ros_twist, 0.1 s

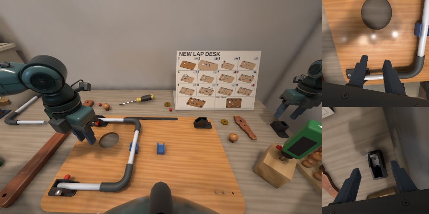R 507 -541 73, 0 0 -100, -12 -99 0, 55. L 346 226 133, -1 0 -100, -32 -95 1, 28. Base. Head 0 40. Camera 114 0 452, 77 0 -64, 0 -100 0

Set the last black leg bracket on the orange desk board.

right_twist: {linear: {x: 0.000, y: 0.000, z: 0.000}, angular: {x: 0.00, y: 0.00, z: 0.00}}
right_gripper: {position: 0.055}
left_twist: {linear: {x: 0.000, y: 0.000, z: 0.000}, angular: {x: 0.00, y: 0.00, z: 0.00}}
left_gripper: {position: 0.028}
cmd_vel: {linear: {x: 0.000, y: 0.000}, angular: {z: 0.00}}
head: {pan: 0.00, tilt: 0.00}
